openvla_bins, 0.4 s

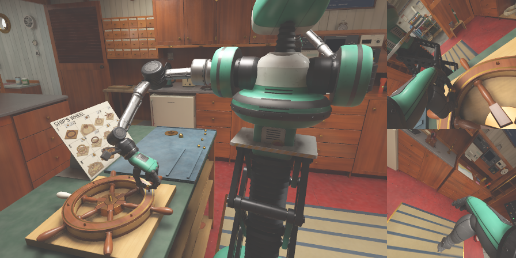R 551 -388 1314, 2 94 33, 43 -31 85, 96, tips 15 -12 123, 21 106 124, 4 106 125, -13 107 122, -28 104 102. L -161 217 828, 5 94 32, -97 -3 23, 3, tips 18 -34 106, 18 -59 107, 7 -45 63, -10 -43 56, -22 -42 51. Base. Camera 558, -2 -94 -34

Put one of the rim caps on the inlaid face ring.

128 128 128 128 128 128 255 128 128 128 128 128 128 128 128 128 128 128 128 128 128 128 131 131 131 128 128 128 0 128 128 128 128 128 128 128 128 128 128 128 128 128 128 128 128 128 128
